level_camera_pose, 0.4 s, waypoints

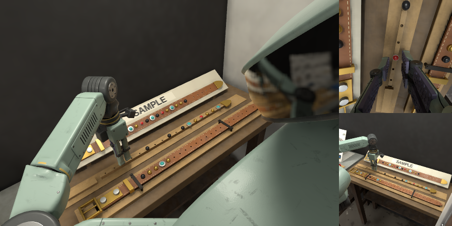R -203 535 502, 0 100 0, 73 0 -68, 23. Base. Camera 576, -5 60 80, 100 8 0
R449634375500600500573500432023 B500500500

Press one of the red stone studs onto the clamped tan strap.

R449637376500600500573500432023
